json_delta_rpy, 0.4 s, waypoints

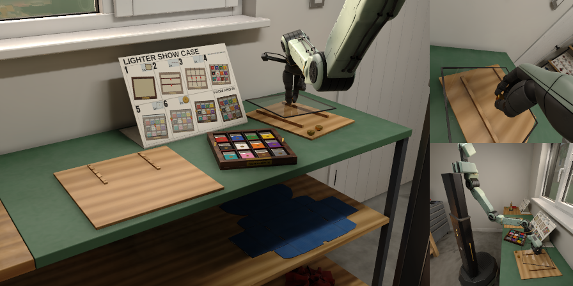R 194 -711 86, 0 -1 -100, -25 -97 1, 7, tips 20 44 147, 32 71 150, 7 69 148, -13 52 67. Base. Camera 339 965 629, 7 -91 -40, -100 -8 1

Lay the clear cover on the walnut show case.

{"arm": {"position": {"x": 28.6, "y": 89.2, "z": 7.8}, "rotation": {"roll": 0.5, "pitch": 0.9, "yaw": -28.7}, "grip": 0.00, "thumb": {"thumb_x": 4.3, "thumb_y": 31.8, "thumb_z": -14.6}, "index": {"index_x": -4.6, "index_y": -20.7, "index_z": -8.9}, "middle": {"middle_x": 0.2, "middle_y": -13.5, "middle_z": -7.0}, "ring": {"ring_x": 0.0, "ring_y": 0.1, "ring_z": 0.0}}, "base": {"forward": 0.1, "left": 0.1, "turn_left": 0.0}}
